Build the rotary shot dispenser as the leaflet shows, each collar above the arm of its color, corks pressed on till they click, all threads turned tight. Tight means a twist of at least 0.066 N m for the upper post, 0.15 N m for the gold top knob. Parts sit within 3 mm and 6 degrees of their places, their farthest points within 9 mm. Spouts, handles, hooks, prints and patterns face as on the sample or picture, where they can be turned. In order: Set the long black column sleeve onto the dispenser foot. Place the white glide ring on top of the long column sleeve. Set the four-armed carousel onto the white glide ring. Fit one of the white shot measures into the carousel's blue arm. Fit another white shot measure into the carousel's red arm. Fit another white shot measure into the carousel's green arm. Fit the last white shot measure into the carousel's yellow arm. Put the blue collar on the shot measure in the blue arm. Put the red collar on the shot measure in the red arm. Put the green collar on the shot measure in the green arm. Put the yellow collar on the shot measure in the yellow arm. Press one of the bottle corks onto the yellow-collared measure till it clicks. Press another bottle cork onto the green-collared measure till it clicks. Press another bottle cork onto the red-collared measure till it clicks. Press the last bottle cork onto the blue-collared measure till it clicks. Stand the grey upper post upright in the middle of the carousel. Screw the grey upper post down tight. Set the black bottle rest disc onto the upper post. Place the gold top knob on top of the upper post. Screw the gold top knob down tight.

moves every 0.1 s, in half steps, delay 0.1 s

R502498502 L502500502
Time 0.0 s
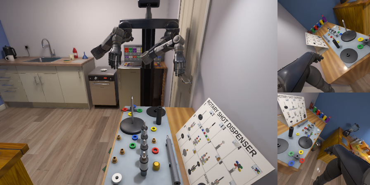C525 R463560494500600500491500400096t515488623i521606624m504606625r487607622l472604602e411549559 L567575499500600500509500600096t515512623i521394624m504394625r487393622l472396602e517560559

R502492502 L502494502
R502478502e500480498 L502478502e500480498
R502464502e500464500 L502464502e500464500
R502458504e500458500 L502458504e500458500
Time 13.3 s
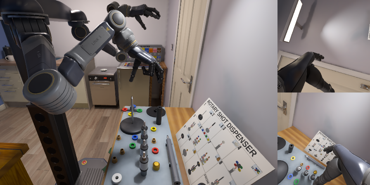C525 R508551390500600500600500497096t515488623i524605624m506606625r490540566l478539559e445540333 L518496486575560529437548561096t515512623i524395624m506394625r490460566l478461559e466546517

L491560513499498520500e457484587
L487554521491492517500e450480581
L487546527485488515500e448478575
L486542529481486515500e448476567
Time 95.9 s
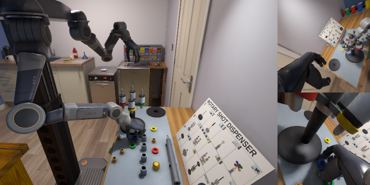C525 R495638402500600500589500545046t515516624i523577626m506578625r490540566l478540559e413567342 L489551487500600500419500559044t515483624i524424625m506424625r490460566l478461559e431551547

Rt500505500i500495500
Rt500504500i500494500m500495500
Rt500504500i500494500m500495500
Rt500504500i500494500
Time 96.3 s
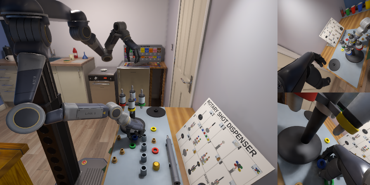C525 R495638402500600500589500545034t515521624i523570626m506571625r490540566l478540559e413567342 L489551487500600500419500559044t515483624i524424625m506424625r490460566l478461559e431551547

Rt500504500i500494500m500495500
Rt500501500i500497500m500495500
Rt500499500i500500499
Rt500502500i500498499m501500500
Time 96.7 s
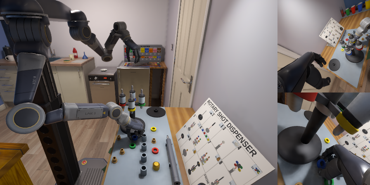C525 R495638402500600500589500545028t515523625i524566626m506566625r490540566l478540559e413567342 L489551487500600500419500559044t515483624i524424625m506424625r490460566l478461559e431551547

Rt501510498i500494499m500498499r500500499
Rt502518496i499491498m500495498r500500497l501500498
R498496500
R498482500i498491497m500493497r500500497l501501497
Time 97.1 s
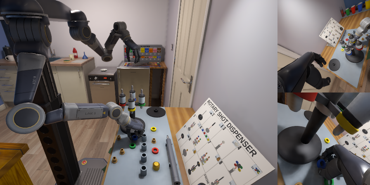C525 R495638402500600500589500545026t515525624i524565626m506566625r490540564l478540558e413567342 L489551487500600500419500559044t515483624i524424625m506424625r490460566l478461559e431551547

R498464498r500500497
R498436494t502516496i499490497l501500498
R497412490t502517496r500500497l500500498
R499400488l500500498
